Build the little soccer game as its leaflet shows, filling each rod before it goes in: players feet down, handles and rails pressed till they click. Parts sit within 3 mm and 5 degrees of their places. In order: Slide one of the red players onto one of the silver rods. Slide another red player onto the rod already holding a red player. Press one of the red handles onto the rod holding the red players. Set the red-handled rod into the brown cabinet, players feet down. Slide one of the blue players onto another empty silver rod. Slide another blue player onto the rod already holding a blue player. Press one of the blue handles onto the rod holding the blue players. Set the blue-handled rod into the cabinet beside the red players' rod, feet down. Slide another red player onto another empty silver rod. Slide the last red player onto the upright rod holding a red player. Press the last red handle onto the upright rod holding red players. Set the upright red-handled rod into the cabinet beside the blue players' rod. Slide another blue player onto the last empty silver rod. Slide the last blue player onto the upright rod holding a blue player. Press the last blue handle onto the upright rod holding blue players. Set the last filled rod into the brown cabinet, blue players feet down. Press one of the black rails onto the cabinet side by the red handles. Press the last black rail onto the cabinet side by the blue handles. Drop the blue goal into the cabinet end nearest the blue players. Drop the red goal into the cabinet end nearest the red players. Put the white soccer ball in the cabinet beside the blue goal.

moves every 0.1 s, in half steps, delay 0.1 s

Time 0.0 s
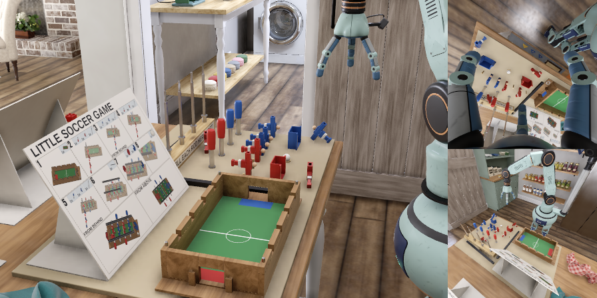C523 R578592601500600500474500403142t500418647i571541647m429541647e591496521

hold
R500494500
R498478500e502478500
R496460501e501456502
R495450503501500502500e503444503
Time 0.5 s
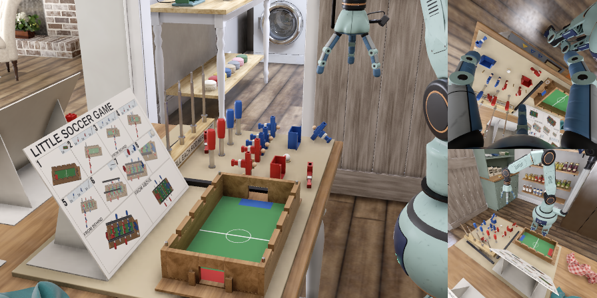C523 R578588601500600500474500403142t500418647i571541647m429541647e592495521

R496460501e503448505
R502468499e502452507
R504484499499500498500e502470509
R504498499
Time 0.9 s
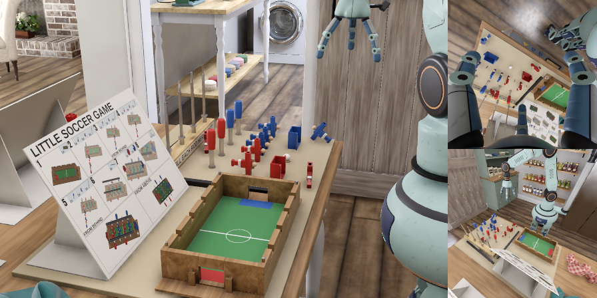C523 R577580601498600501474500403142t500418647i571541647m429541647e592483522

hold
hold
hold
R494500500t500501500i499500500m501500500
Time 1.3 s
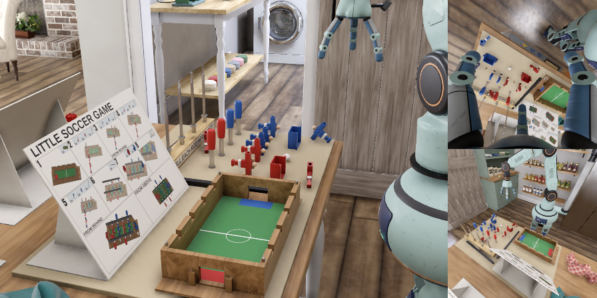C523 R578580601500600500474500403142t500418647i571541647m429541647e592482522

R488508499499506504500t500512500i490494500m510494500
R483518496499514512500
R469532490496524524500t500511499i491495499m509495499
R456542487492534531500t500507499i491495499m509495499
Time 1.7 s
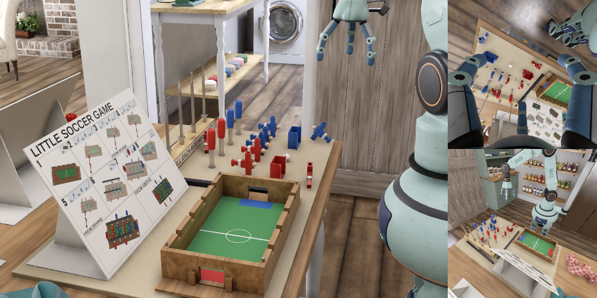C523 R575583600494600500468498405126t500429647i561535647m439535647e592482523

R446552484490542532500t500506500i490495500m510495500
R442556483489546534500t500505500i490494500m510494500
R440556483488548532500t500505500i489494500m511494500
R439556480484550529500t500507500i490494500m510494500
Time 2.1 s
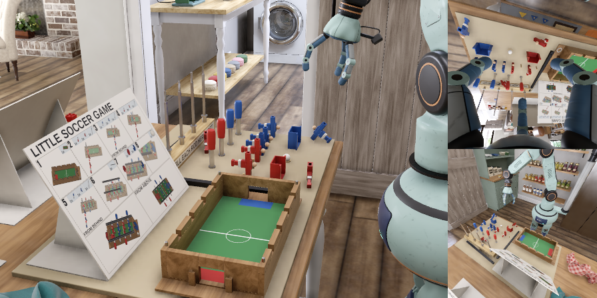C523 R562594597469595498443480421104t500437647i550529647m450529647e592484527

R437558480483550525500t500508500i490494500m510494500
R435560479482552522500t500509500i490494500m510494500
R433562479481552520500t500509500i490494500m510494500
R433562479482550516500t500509500i490494500m510494500
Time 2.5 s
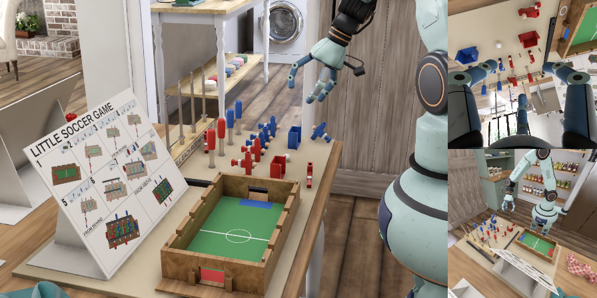C523 R546609592452587501422457455076t500448646i537521647m463521647e588488535

R431566480481552510500t500510500i490494500m510494500
R431566480482550506500t500512500i489494500m510494500
R432566483483546504500t500512500i490495500m510494500
R432568483483546502500t500512500i495497500m505497500
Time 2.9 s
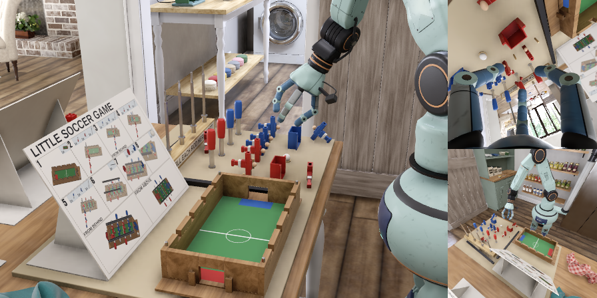C523 R531623588449585507414449492049t500462647i525515647m475515647e578495541

R436566486486544498500t500512500i497498500m504498500
R441562489488542497500t500503499i495497498m505497498
R454548493491532496500t500511496i483490492m517490492
R472528495494518499500t500503499i496498499m504498499
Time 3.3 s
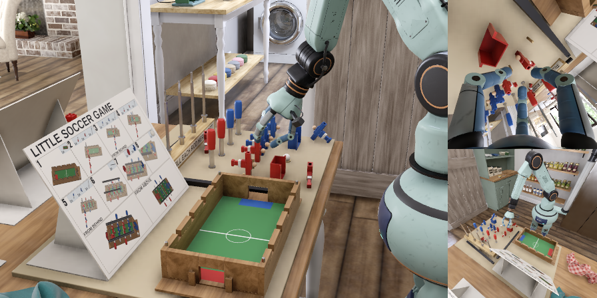C523 R520635586453587513415451520035t500471646i520512646m480512646e568501544

R486512498498508500500t500513496i488493494m512493494
R496504501500504500500t500499502i509505504m491505504
hold
Rt500495503
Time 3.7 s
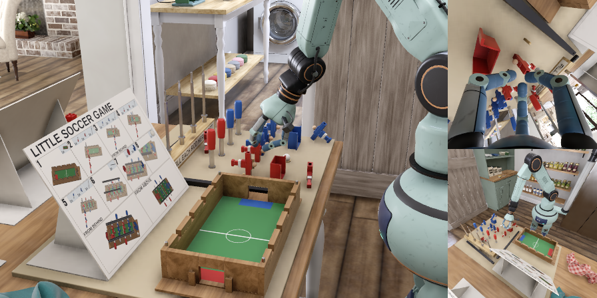C523 R517638586454588514416452526020t500478644i514508644m486508644e564504545

R498502500
R494508500
R489516503
R482528506500498498500
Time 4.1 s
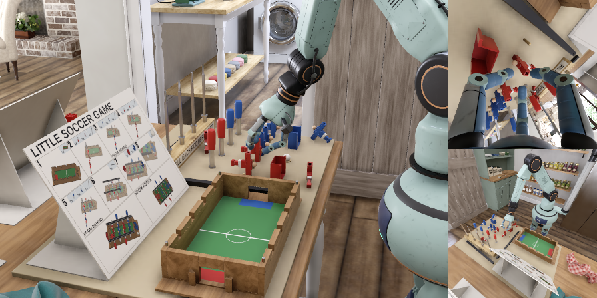C523 R516639586454588514416452526033t500475646i521512646m479512646e563505545

R478536507t500505500i496498500m504498500
R480530505
R489518503t500505500i496498500
R496508501t500505500i496498500m504498500
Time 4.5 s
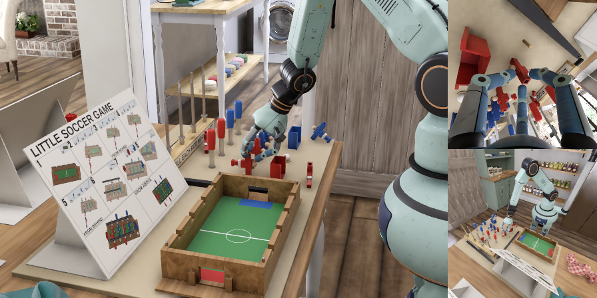C523 R512646587455588514416453525025t500480646i518510646m482510646e559511548

Rt500505500i496498500m504498500
Rt500505500i496498500m504498500
Rt500505500i496497500m504498500
Rt500505500i496497500m504498500
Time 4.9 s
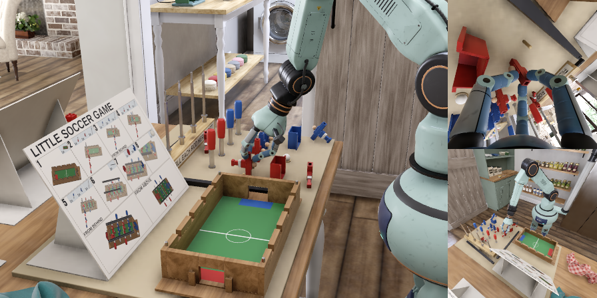C523 R512646587455588514416452525015t500486647i514508647m486508647e559511548

Rt500505500i501500500m499500500
Rt500505500i501501500m499500500
Rt500503500
Rt500502498i494497497m506497497
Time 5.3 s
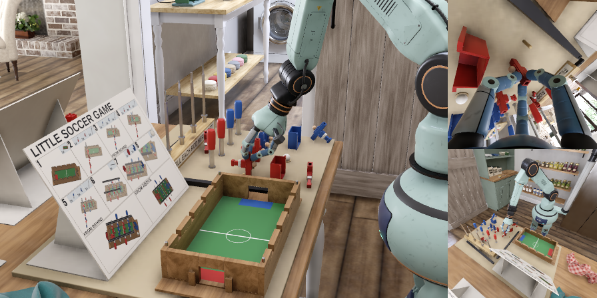C523 R512646587455588514416452525013t500491647i515508647m485508647e559511548

Rt500504497i490495496m510495496
hold
R500492502t500505497i491496496
R500480502t500506496i490495495m510495495
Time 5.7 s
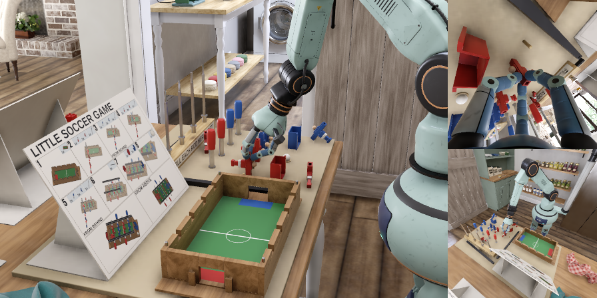C523 R512646587455588514416453525009t500491646i513506646m487506647e559511548

R500462502500500502500t500506497i489495494m511495494
R497446503499500504500m512495494
R487430509496502509500
R477422517495502513500
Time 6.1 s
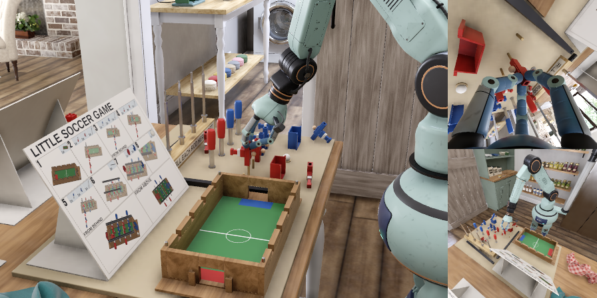C523 R511636588453587514417451526007t500492645i512506646m487506646e562506545

R469420525492500515500
R461418531490498516500i488496494
R454418536490496516500
R447420536491494512500
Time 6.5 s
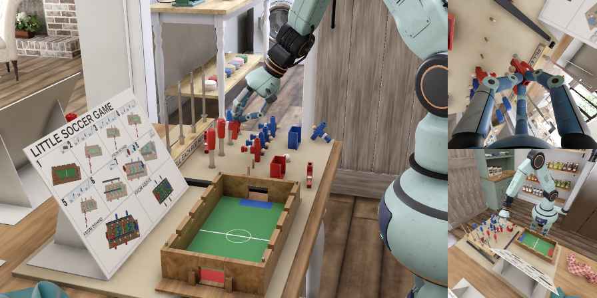C523 R502616594442581507423443529007t500492645i512506646m487506646e568499541

R445426538492492506500
R442428541493492502500
R437430544497492497500
R435434543500494494500
